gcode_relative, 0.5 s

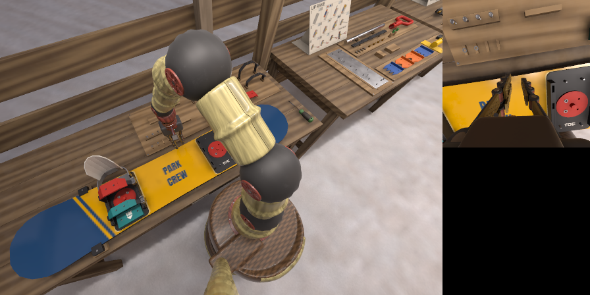R 528 59 76, 0 -1 -100, -19 -98 1, 24. Base. Camera 29 154 867, 38 -28 -88, -59 -81 0

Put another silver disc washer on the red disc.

G91 G1 X80.8 Y66.2 Z-22.8 A-0.1 B-0.2 C4.6 S23.7
